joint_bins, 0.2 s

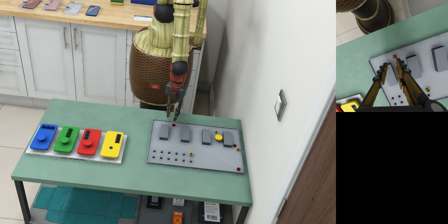R joints -19 12 48 104 -3 16 34, 428 130 82, 1 -1 -100, 22 98 -1, 27. Torso joints 300. Base. Camera 1852 208 1220, -78 -6 -62, -14 99 9

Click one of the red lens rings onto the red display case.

124 134 131 125 136 122 125 52 128 128 128 128
